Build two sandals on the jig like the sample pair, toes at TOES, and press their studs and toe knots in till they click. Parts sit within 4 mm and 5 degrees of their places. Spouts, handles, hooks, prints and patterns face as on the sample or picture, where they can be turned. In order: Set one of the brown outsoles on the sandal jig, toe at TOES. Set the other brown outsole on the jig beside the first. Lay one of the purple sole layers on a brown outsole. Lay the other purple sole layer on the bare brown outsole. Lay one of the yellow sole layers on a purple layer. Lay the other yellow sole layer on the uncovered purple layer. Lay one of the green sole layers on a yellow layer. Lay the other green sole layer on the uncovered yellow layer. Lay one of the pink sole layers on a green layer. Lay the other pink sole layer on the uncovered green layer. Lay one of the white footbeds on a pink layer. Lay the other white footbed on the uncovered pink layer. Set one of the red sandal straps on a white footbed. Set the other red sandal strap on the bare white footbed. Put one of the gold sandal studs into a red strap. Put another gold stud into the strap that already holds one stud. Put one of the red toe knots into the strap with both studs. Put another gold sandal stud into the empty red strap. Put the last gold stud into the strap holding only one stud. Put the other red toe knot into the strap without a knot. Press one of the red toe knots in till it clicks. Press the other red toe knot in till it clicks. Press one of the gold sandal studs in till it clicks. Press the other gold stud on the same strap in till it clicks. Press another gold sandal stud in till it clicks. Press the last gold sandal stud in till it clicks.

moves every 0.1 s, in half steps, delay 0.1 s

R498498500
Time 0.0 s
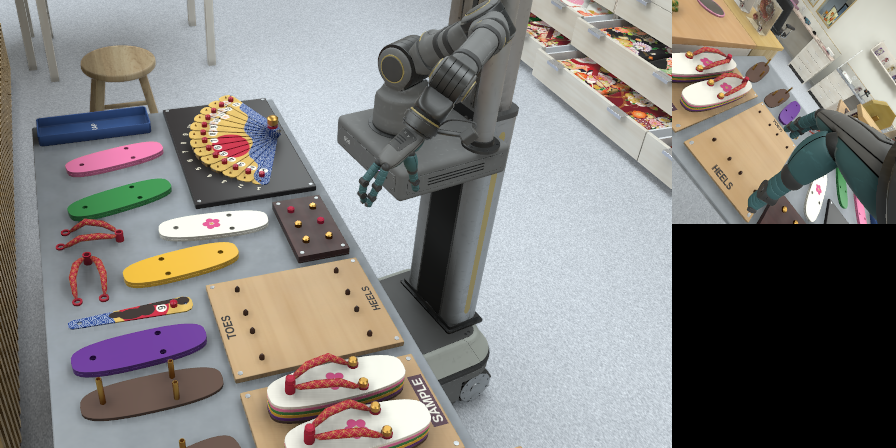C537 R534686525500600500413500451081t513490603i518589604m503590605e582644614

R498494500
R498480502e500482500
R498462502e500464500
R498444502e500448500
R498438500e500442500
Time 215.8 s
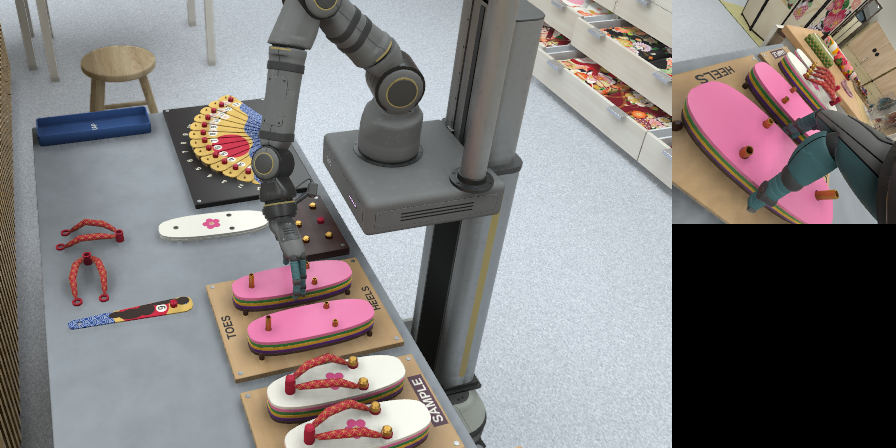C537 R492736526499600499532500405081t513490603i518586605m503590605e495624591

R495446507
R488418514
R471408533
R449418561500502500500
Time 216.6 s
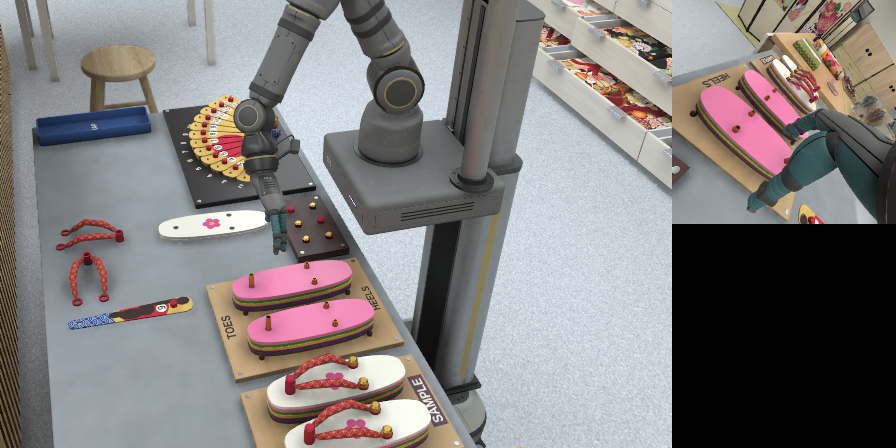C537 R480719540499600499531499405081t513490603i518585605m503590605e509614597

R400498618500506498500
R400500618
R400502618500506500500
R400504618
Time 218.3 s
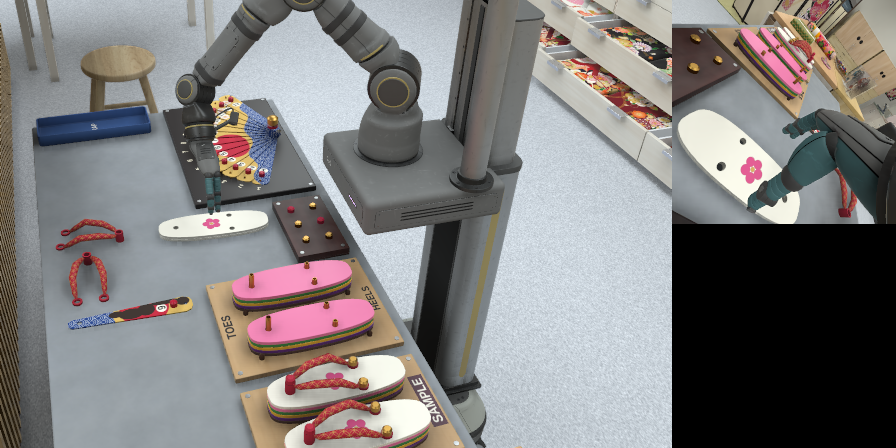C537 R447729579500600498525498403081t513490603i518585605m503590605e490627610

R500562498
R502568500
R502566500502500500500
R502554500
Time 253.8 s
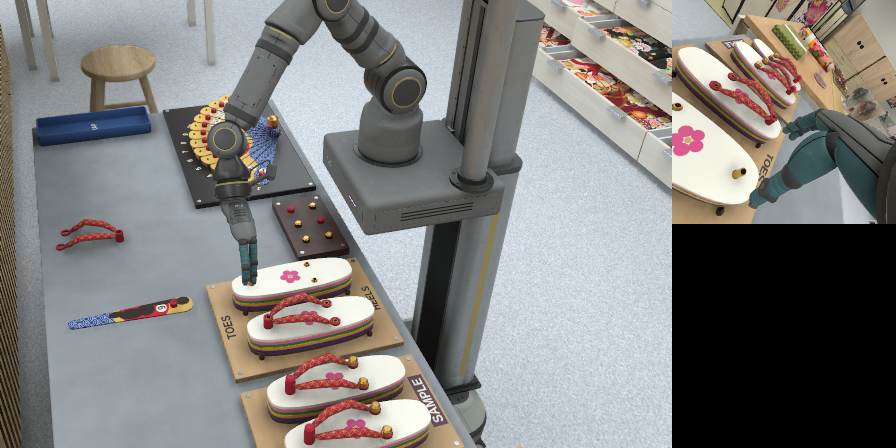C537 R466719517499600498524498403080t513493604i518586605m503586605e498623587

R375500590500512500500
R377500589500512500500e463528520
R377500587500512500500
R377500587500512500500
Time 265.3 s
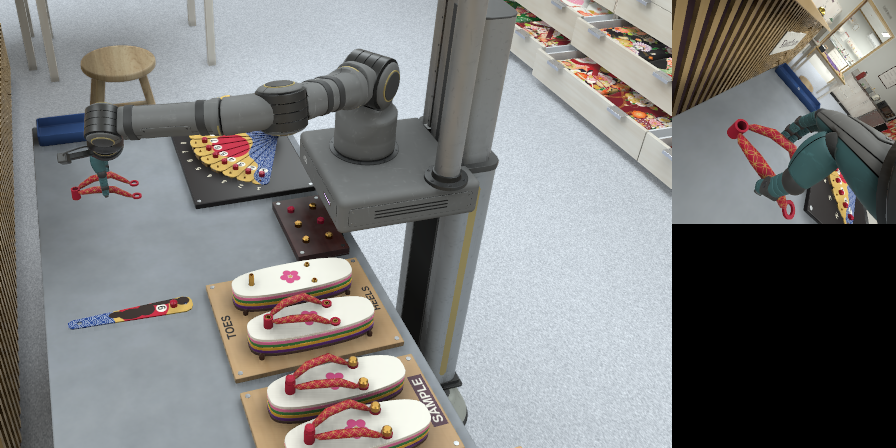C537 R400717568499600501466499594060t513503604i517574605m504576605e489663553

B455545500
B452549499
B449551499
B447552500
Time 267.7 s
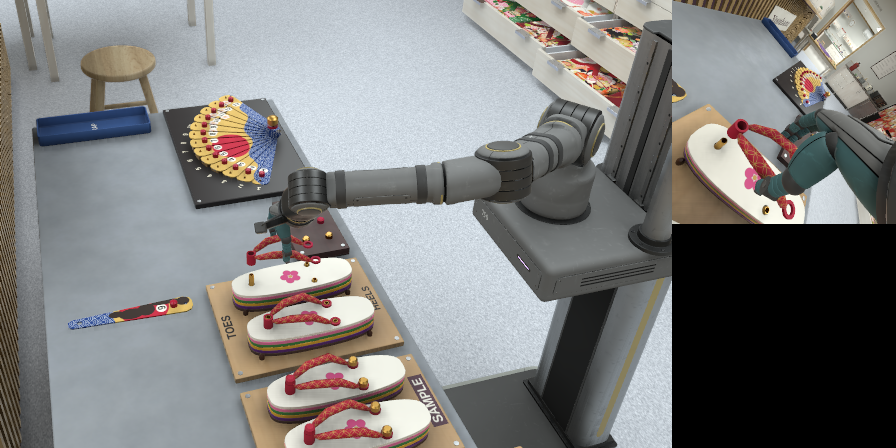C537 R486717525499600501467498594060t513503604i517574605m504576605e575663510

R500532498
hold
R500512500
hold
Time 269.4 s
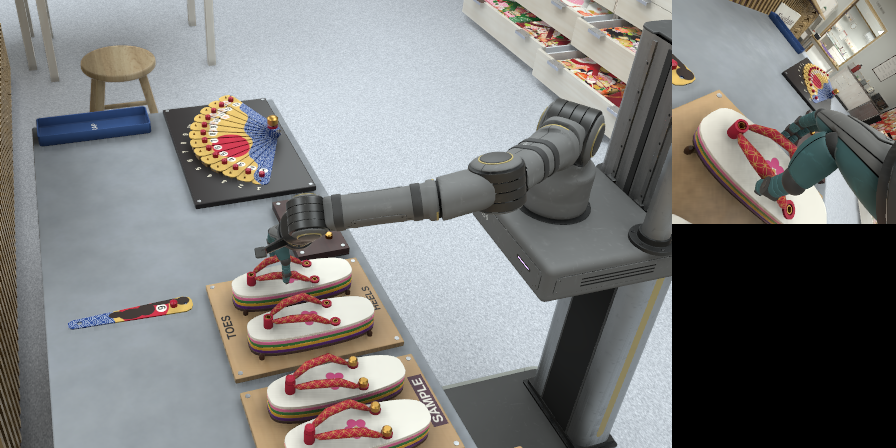C537 R486729524500600502465498594060t513503604i517574605m504576605e574669510

hold
Ri501496500m500496499
Rt500505501i501499501m500497499
Rt500499501i502505501m500502500
Rt500496501i502509501m501507501
Rt500491500i502514499m502511501
Rt500490499m502511500
Rt500492498
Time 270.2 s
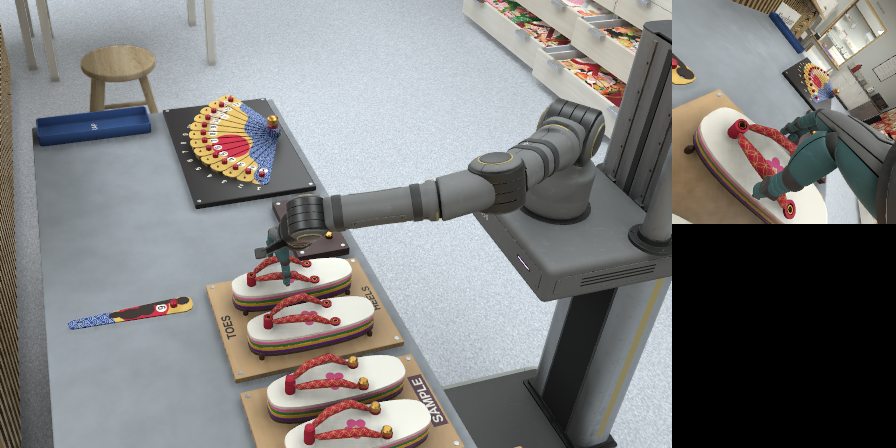C537 R486729524500600502465498594077t513496605i520586605m505585606e574669511

hold
hold
R501482504500502500500t500506501i500498500m500497500
R502466512t500512501i500492500m500491500
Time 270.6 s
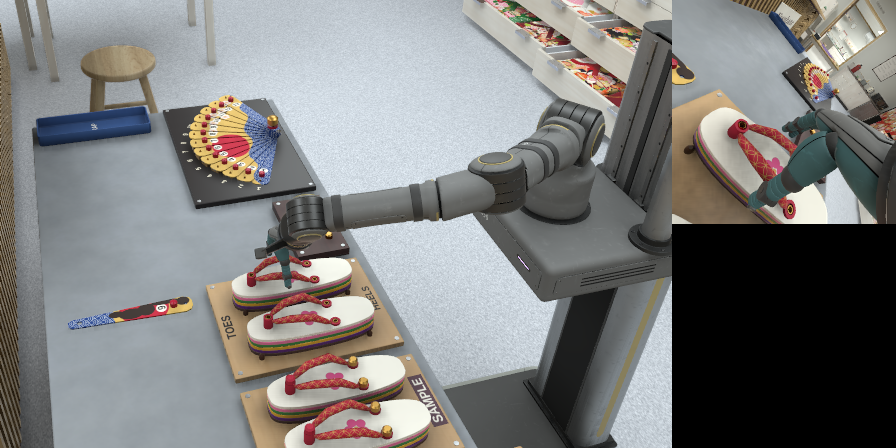C537 R486729524500600502465498594081t513490603i520587605m506590605e574669510

R508448535500510502500t500515501i500490500m500489500
R515442564500516502500t500512500i500492499m500489500
R524454597500526502500t500511500i500491499m500488500
R530470621500530500500t500513500i500489500m500488500e506478499
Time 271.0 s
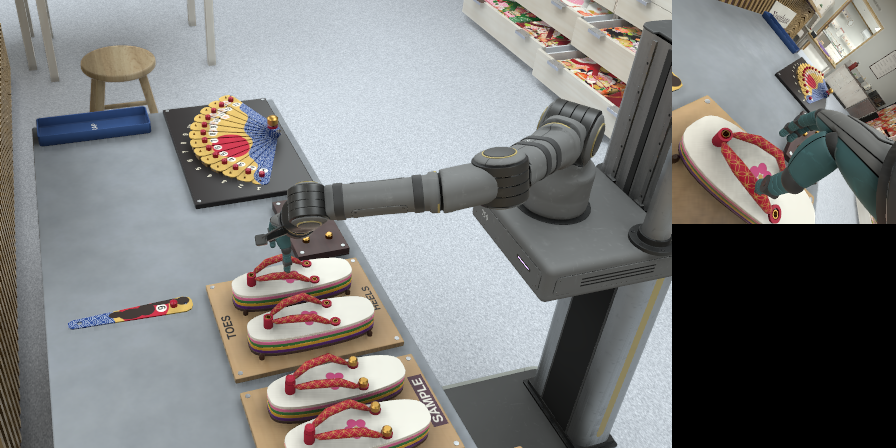C537 R487722530499600502470498595057t513506605i520575605m506577605e575664510

R535488636500534500500t500514500i500488500m500488500
R536498642500536500500t500512500i500488500m500488500
R535518638500536500500t500503500i500489500m500488500
R531540627500532500500t500503500i500495500m500494500
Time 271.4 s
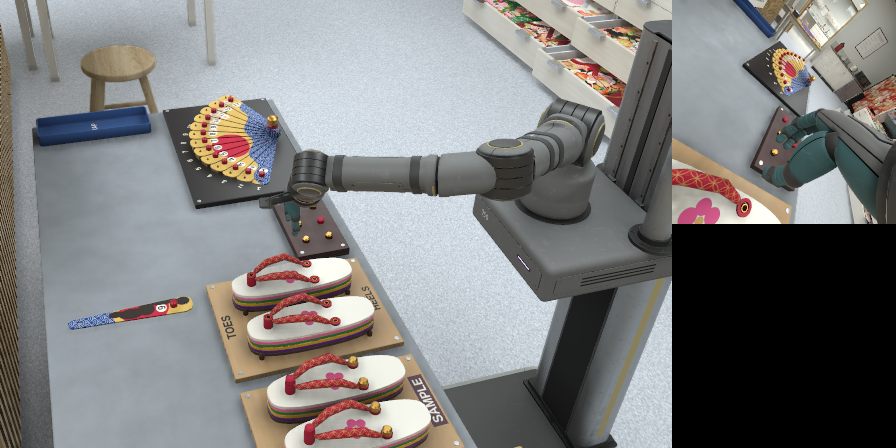C537 R492719550500600502487498599028t513521605i520560605m506562606e575662511

R524568595500524500500t500501500i500499500m500499500
R514584562500516500500t501513497i499495499m500495498
R508582533t500502500i500498500m500498500
R504568513t500508498i500495499m500495499
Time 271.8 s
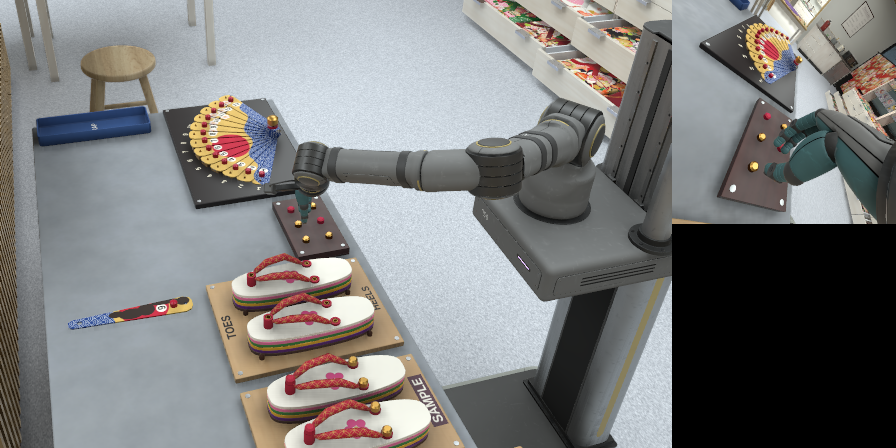C537 R496729564500600502500498600015t513527604i519555605m506555605e571666514

R501544506t499496501i501501501m500500501
Ri500501500m500501500
hold
hold
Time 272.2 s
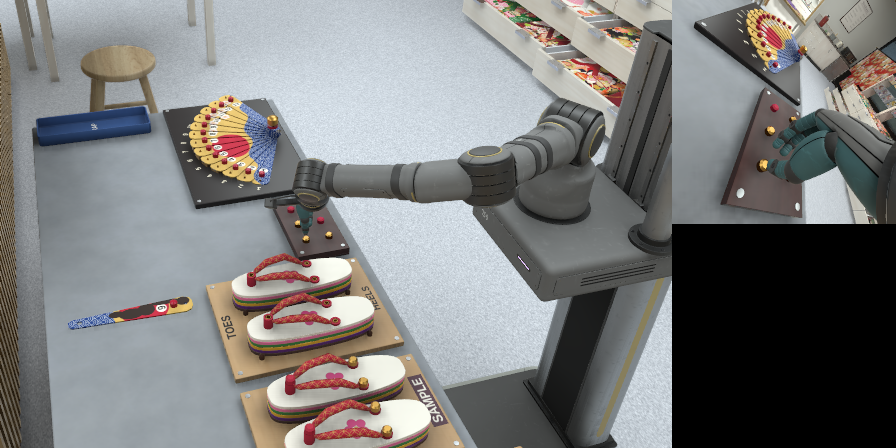C537 R496736565500600502501498600017t512525604i520555605m506555605e570669514

hold
R501512496
R503524493500502500500
R503532493e503522495
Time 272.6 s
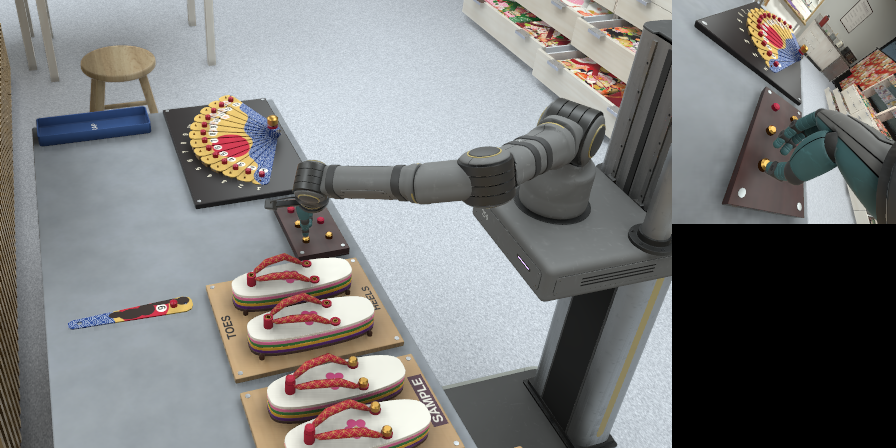C537 R496738565500600502501498600018t512524605i520555605m506555605e570669514

R503530495
R502520498
hold
hold
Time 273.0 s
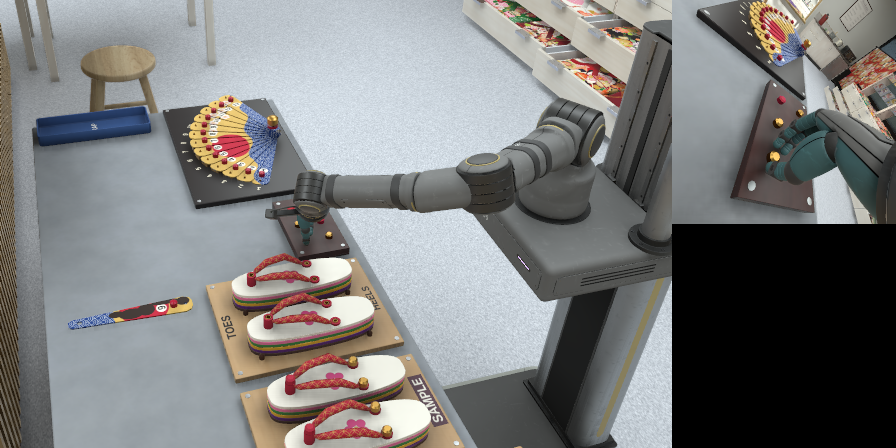C537 R497742564500600502502498600018t512524605i520555605m506555605e570672514

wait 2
Rt500506500i500496500m500495500
hold
Ri500496500m500495500
R498500502t500501500m500495500
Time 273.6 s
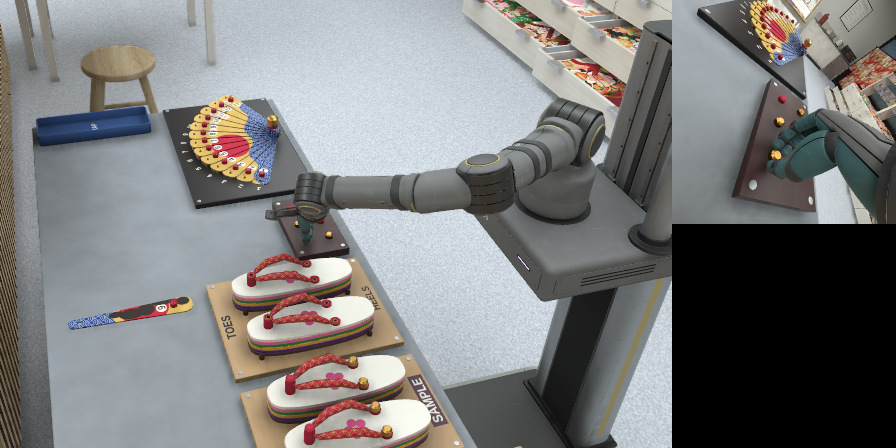C537 R497742564500600502502498600012t512528605i520552605m506552605e570672514

Rt501504499i500499500m500499500
Rt501506498m500499499
R500494500t501507498i500498499m500498499
R500482502i500497499
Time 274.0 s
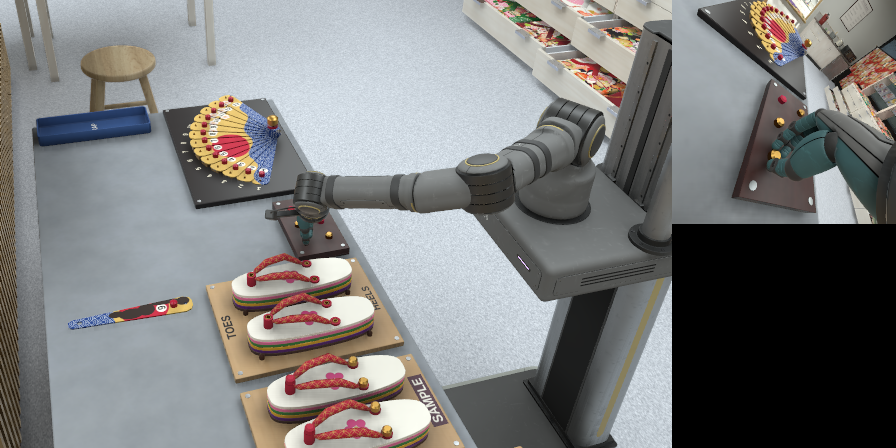C537 R496742564500600502502498600010t513529605i520552606m506551605e570672514

R500462502t500505499
R500440502
R501418494
R504396485
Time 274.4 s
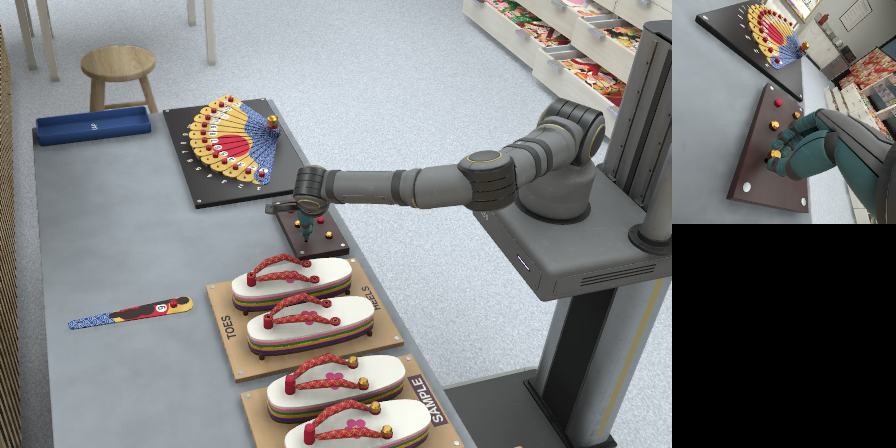C537 R497737564500600502502498600010t513529605i521551605m506551606e571670514

R510394460
R516410424e538464473
R523438393e547482466
R525466370e549494465
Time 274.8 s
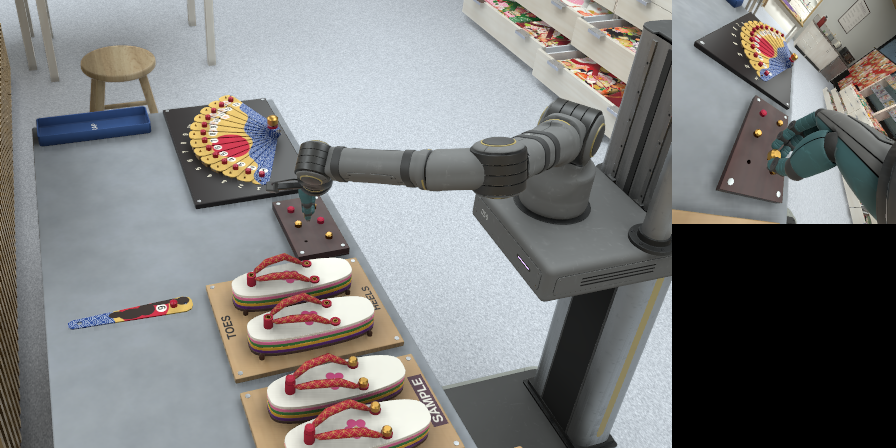C537 R498722559500600502502498600010t513529605i521551605m506551606e574662511

R527484358e545502468
R528494353e540506473
R530498351e533514476
R530500353
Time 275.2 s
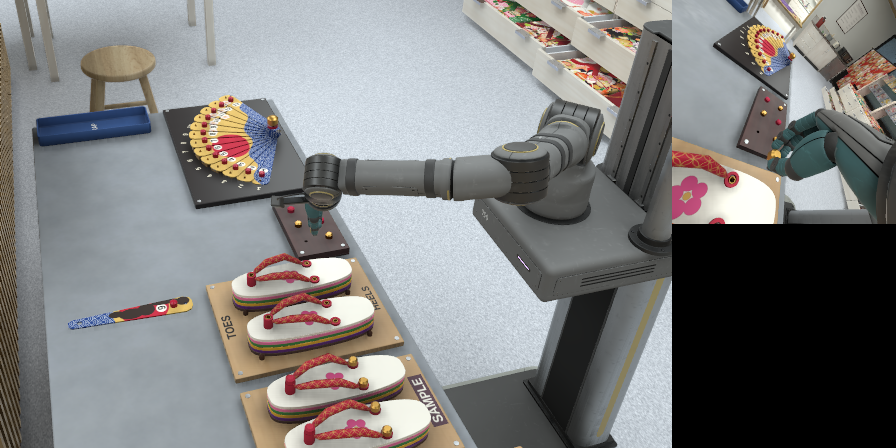C537 R502718536500600502502498600010t512529605i521551605m506551606e583662505

R529510359
R527524372
R522538399
R513546435
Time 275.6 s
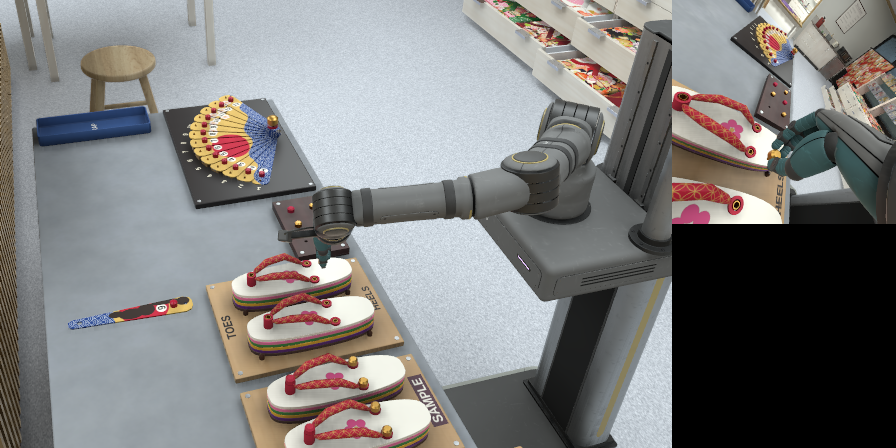C537 R506720514500600503502497600010t512529605i521551605m506551606e585665503

R507540466
R502526488
hold
R500504500
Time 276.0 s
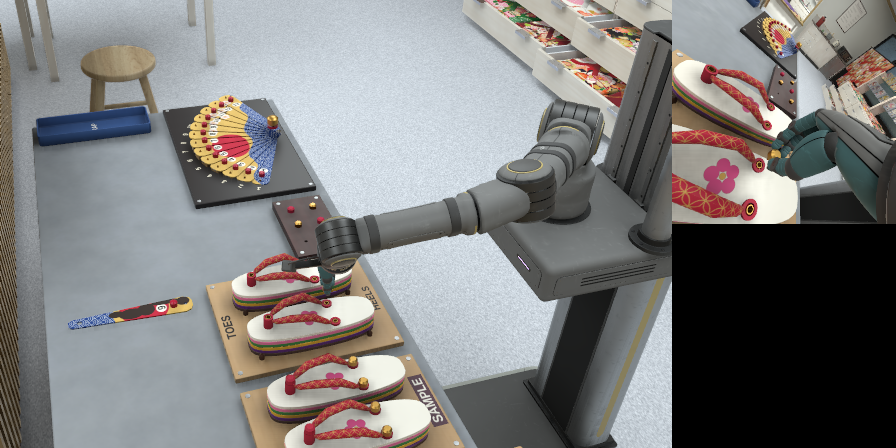C537 R508726507500600502502498600010t512529605i521551605m506551606e584668504

hold
hold
hold
R500508500
R500514498
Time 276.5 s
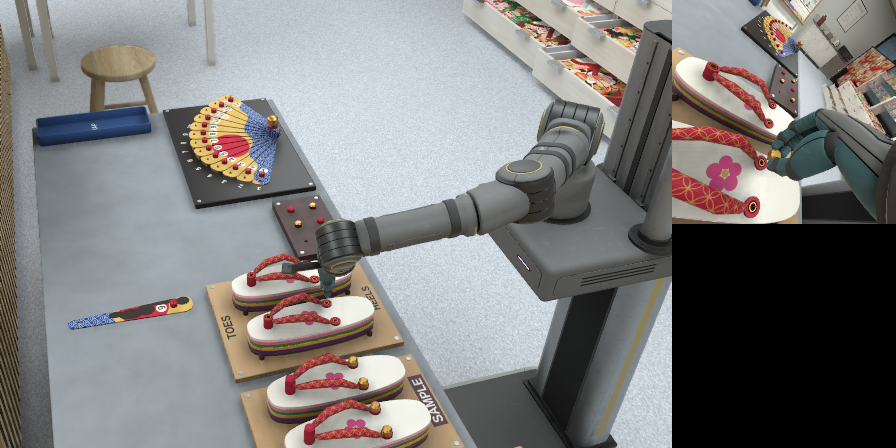C537 R508726507500600502502498600010t512529605i521551605m506551606e584668504

R500518498
R500516498
R500514500
R498512500498500500500
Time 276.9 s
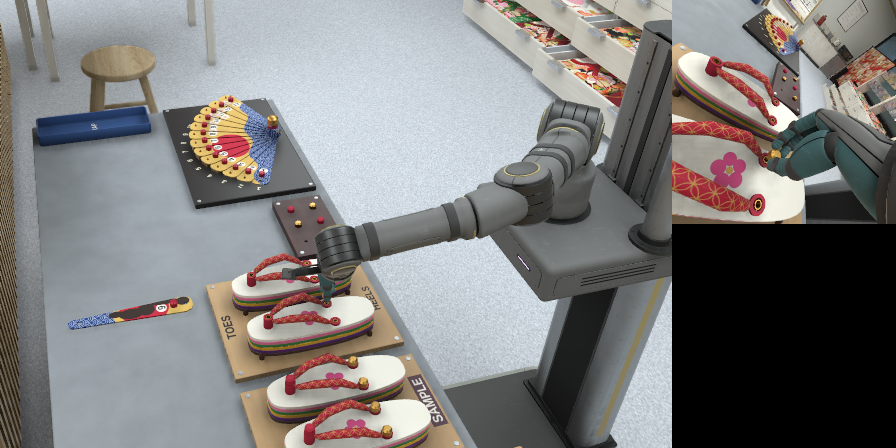C537 R508729507500600502502498600010t512529605i521551605m506551606e583669504

hold
hold
hold
Rt502507498i499496499m499496498
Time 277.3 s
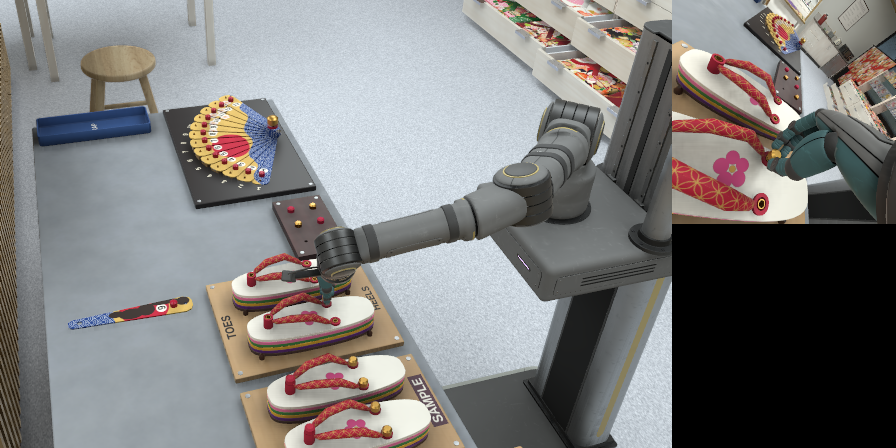C537 R508730507500600502502498600010t512529605i521551605m506551606e583670504

R500502502t502513496i498493498m499493497
R500506500502500500500t503519493i498491497m499491495
R500510500504500499500t502520493i498490497
R500512500
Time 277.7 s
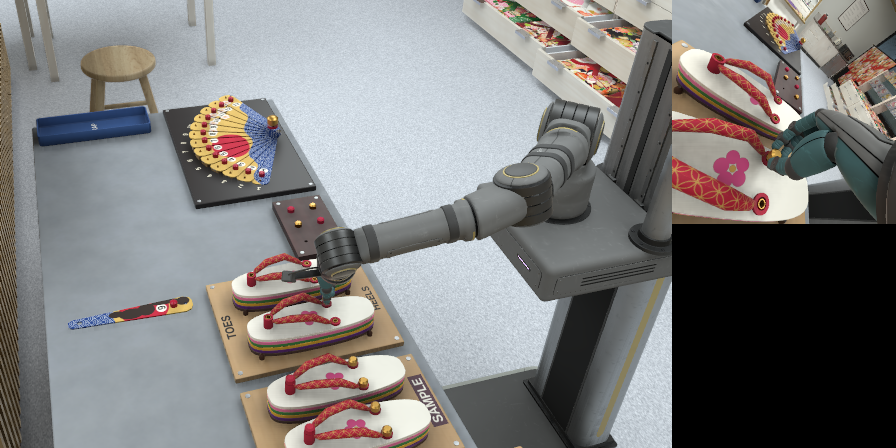C537 R508730507500600502502498600007t513530605i520551605m505549605e583670504

R500514500504500499500
R500514500t502518493i498489496m500491496
hold
hold
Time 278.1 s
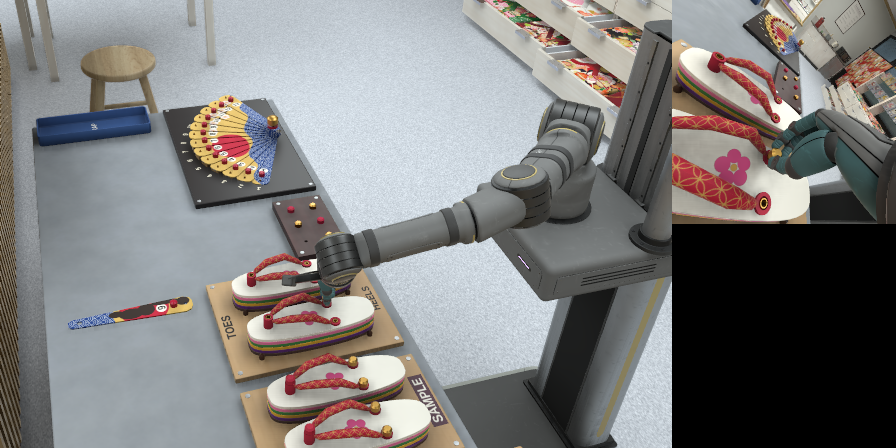C537 R508731507500600504502496600007t513531604i520551606m505549605e583671504

hold
R498506500
R498502500
hold
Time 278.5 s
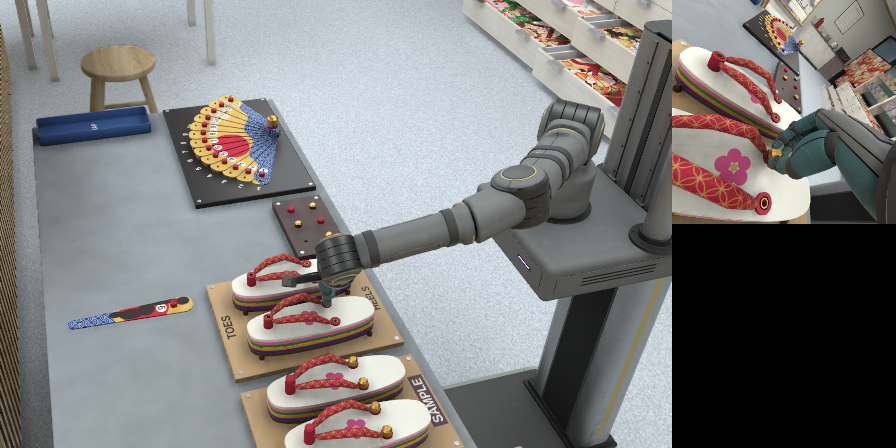C537 R508731507500600504502496600007t513531604i520551605m505549605e583671504

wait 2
Rt501509497i499494498m500496498
Rt500501500i500499500m500499500
Rt500499500i500501500m500501500
Rt500498500i500502500m500502500
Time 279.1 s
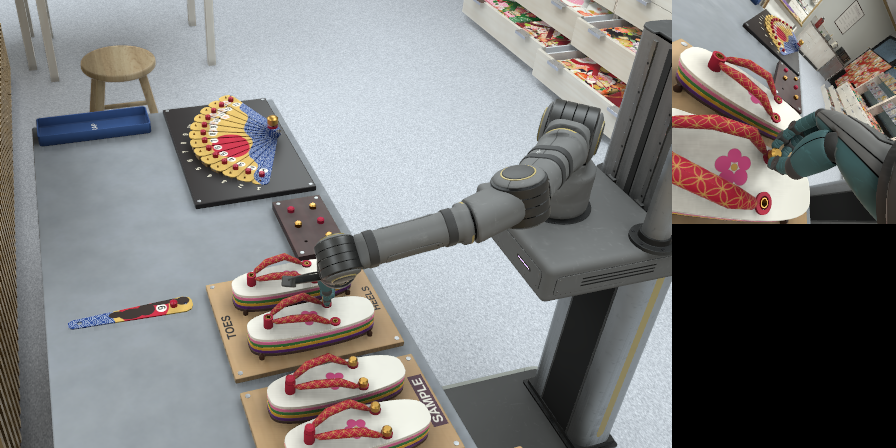C537 R508731506500600504502496600009t513530605i521552606m505550605e582671504

Rt500498500i500502500m500503500
Rt500498500i500503500m500503500
Rt500497500i500503500m500504500
Rt500496500i499501500m500502500
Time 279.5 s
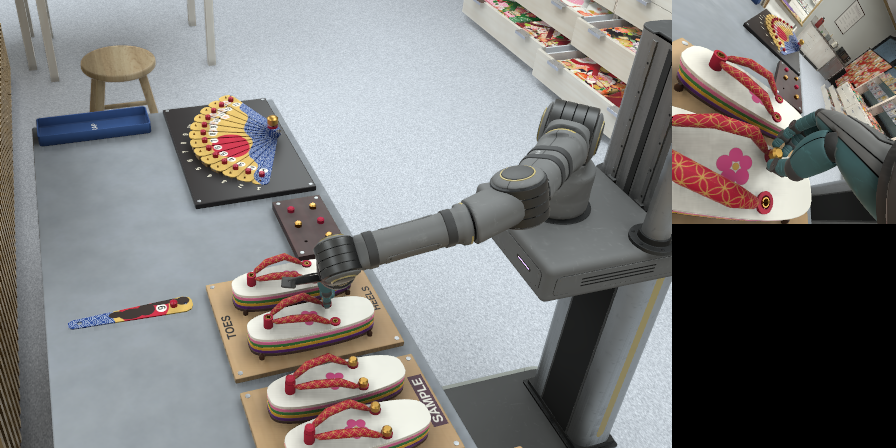C537 R508731506500600504502496600015t513527605i521555606m505553605e582671504

hold
Ri500499500
R500490502
R500476502
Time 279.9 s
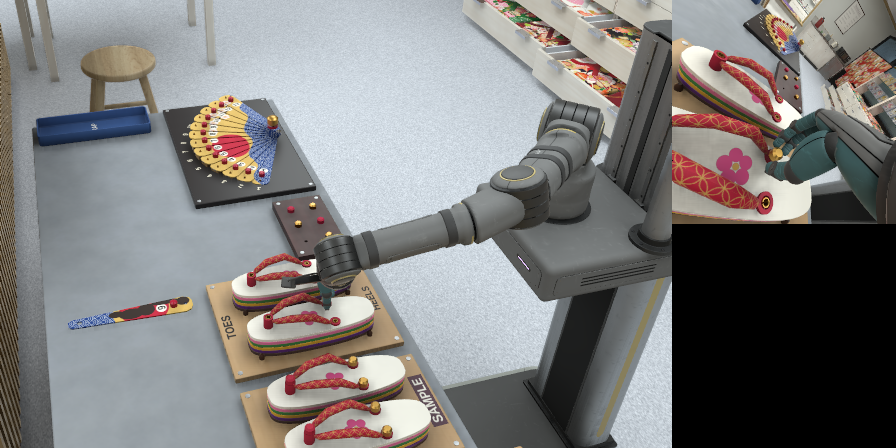C537 R508731506500600504502496600019t513524605i520556606m505555605e582671504

R500456510500498500500
R500438524500496500500
R499434553500490500500e532464485
R499446591500486500500
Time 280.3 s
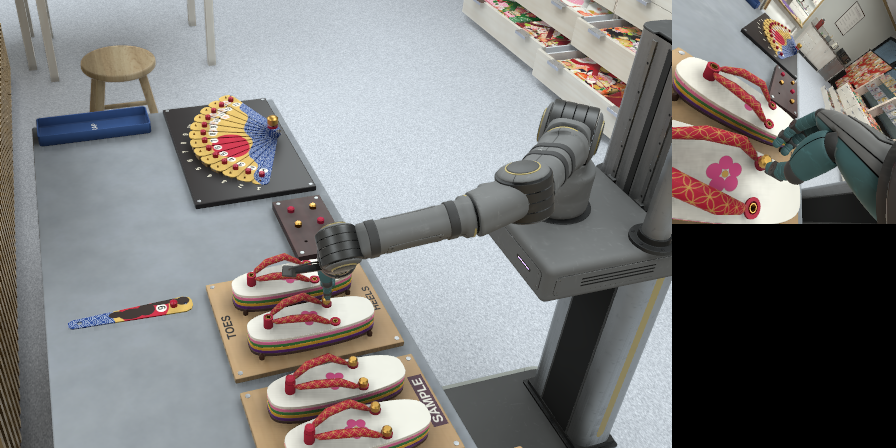C537 R508723509500600504500496600019t513524605i520555606m505555605e585667503

R500464622500480500500
R501480642498478500500
R501492650498476500500
R501498654500476500500e512472500
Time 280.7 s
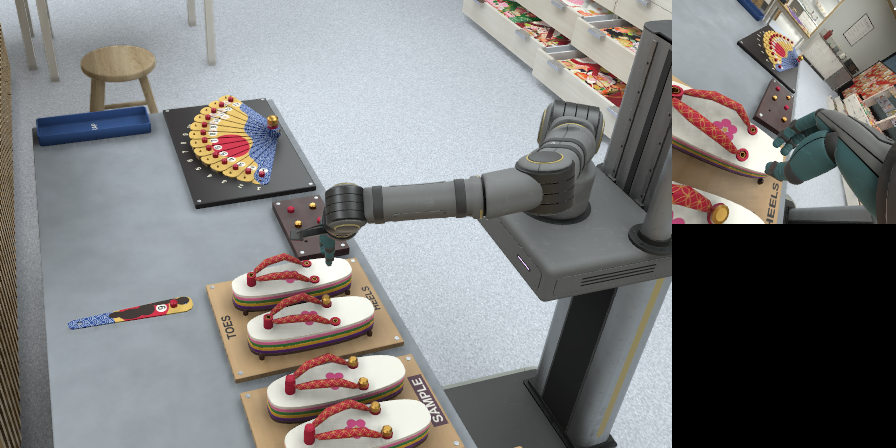C537 R508719528500600503489497599019t513524605i520555606m505555605e591660501

R501500654500476500500
R501500654500476500500
R501508650500478500500
R501526642500478500500
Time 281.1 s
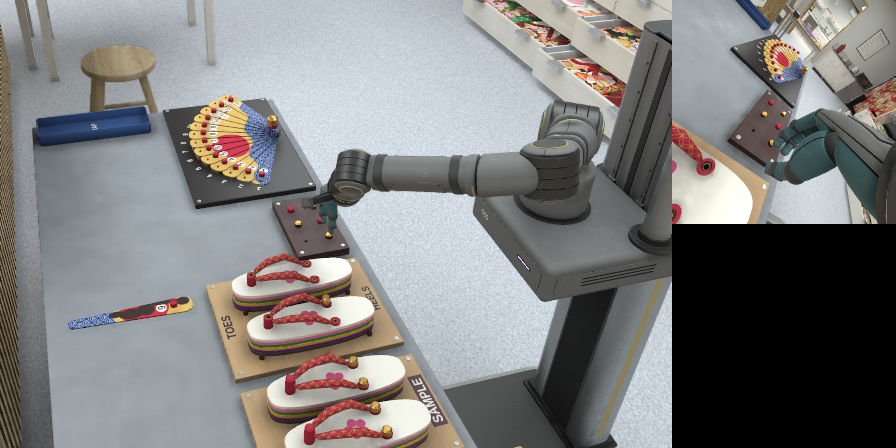C537 R508719552499600502477498597019t513524605i520555606m505555605e590655503

R502552619500482500500
R502580587500486500500
R501588553
R500580526
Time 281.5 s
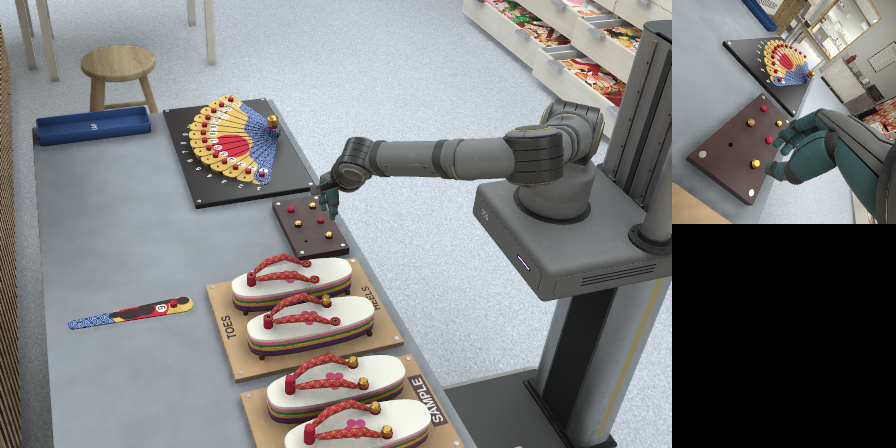C537 R508729567500600502468498595019t513524605i520555606m505555605e583654507

R500558510
hold
hold
hold
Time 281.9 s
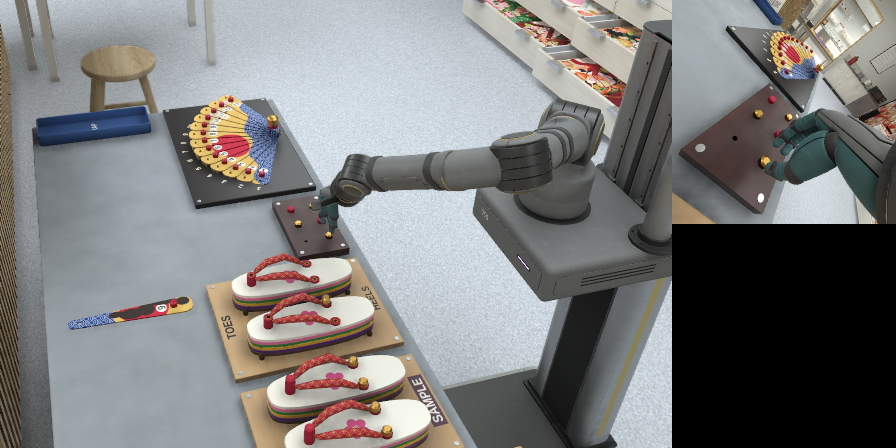C537 R508736568499600502468498595019t513524605i520555606m505555605e581657507

hold
hold
R500512500e498514498
R500526500
R500532500
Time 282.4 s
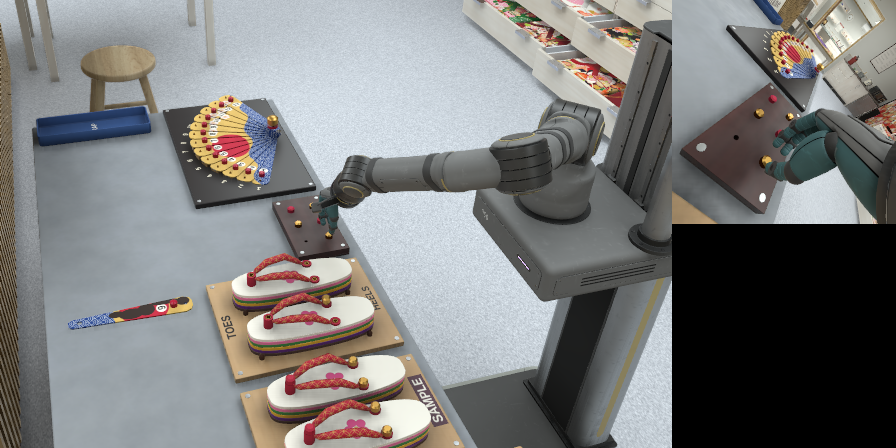C537 R508738568499600502468498595019t513524605i520555606m505555605e581659507

R500530502
R500520502
R500512502
hold
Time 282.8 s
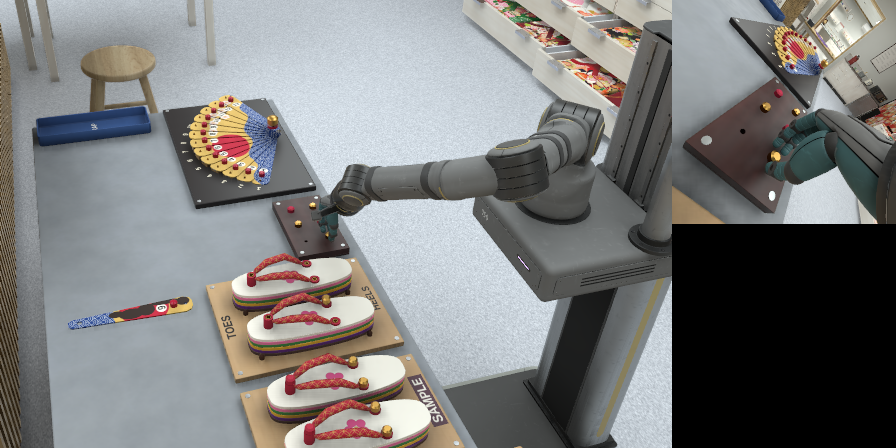C537 R508742568499600502468498595019t513524605i520555606m505555605e580661507

hold
Rt500504500i500496500m500498501
Rt500506500i500493500m500496501
Rt500506500i500493500m500495500
Rt500507499i499493499m500494499
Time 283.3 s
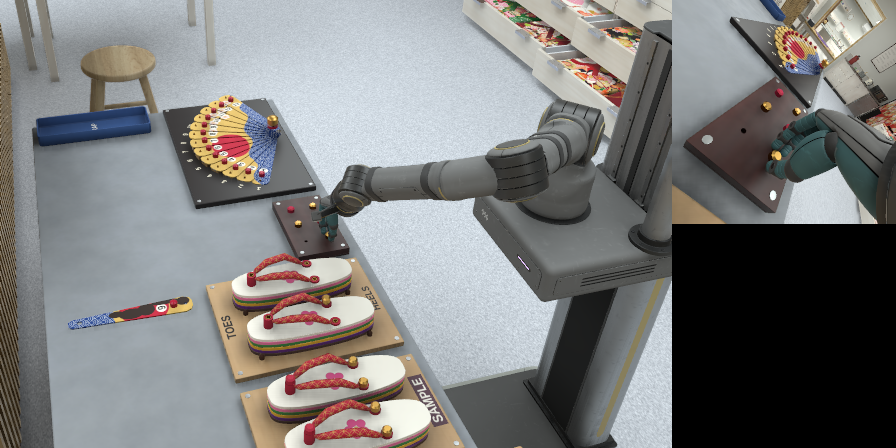C537 R508742568499600501468498595012t512527605i521550606m505552606e580661507

Rt500502499i499498499m500494499
Rt501506498i499497499m500499499
R498500502t501507498i499497499m500499499
R498488500
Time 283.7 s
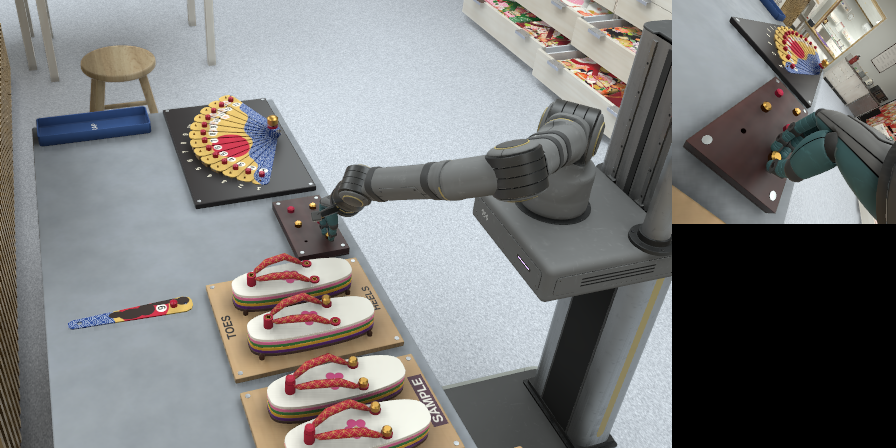C537 R508742568499600501468498595010t513527605i520549606m505550605e580661507

R498472502
R500448500
R500426500
R500404488
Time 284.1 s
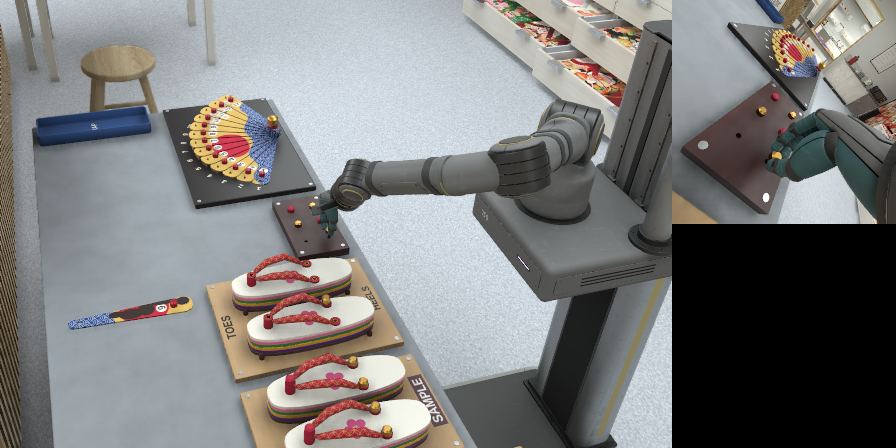C537 R508736568499600502468498595010t513528605i520549606m505550605e581657507

R501390471
R503402435
R506426400e560492472
R507456371e561512467
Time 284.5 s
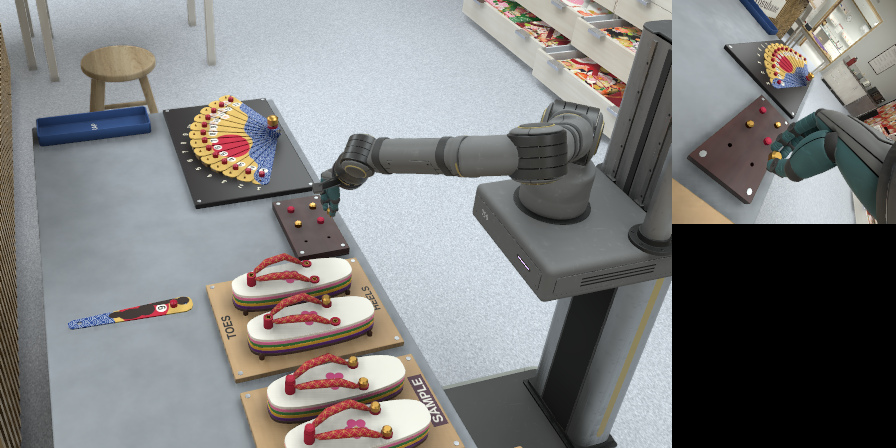C537 R508721561499600501468498595010t513528605i520549606m505550605e588651505

R508478355e556524468
R507492349e546526474
R509498346e539530477
R509500346
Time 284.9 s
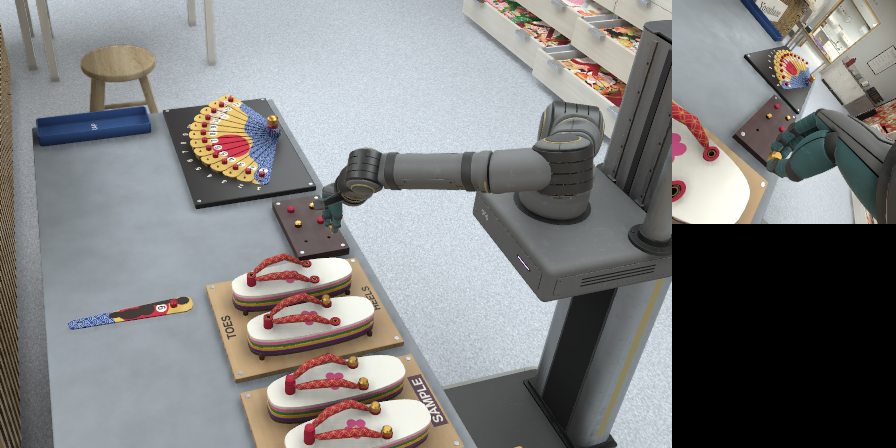C537 R509718541499600502468498595010t513528605i520549606m505550605e595654501

R509500344
R509500346
R507504347
R507516359
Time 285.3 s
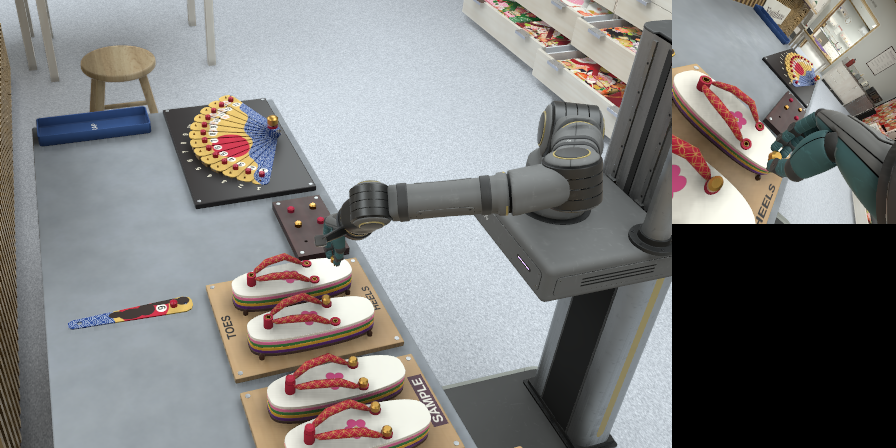C537 R511718514499600502468498595010t513528605i520549606m505550605e599659498

R506530377
R506542412
R503546447
R502534475
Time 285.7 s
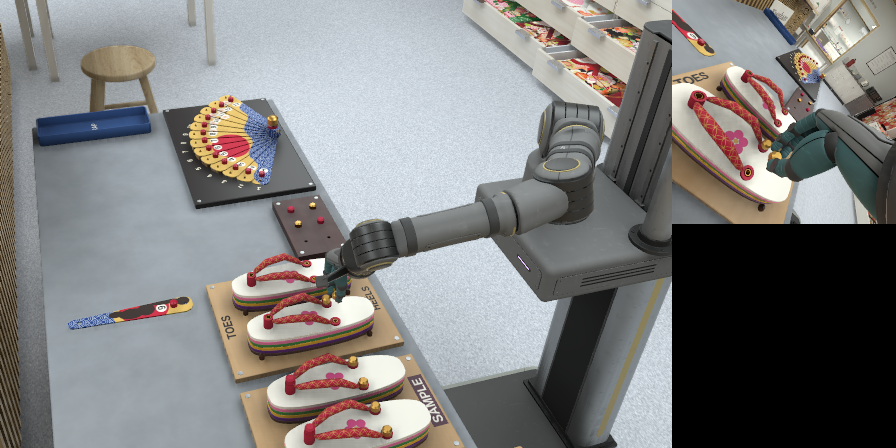C537 R512723497499600502468498595010t513528605i520549606m505550605e596664499

R501520492t500506499
hold
hold
R498500502
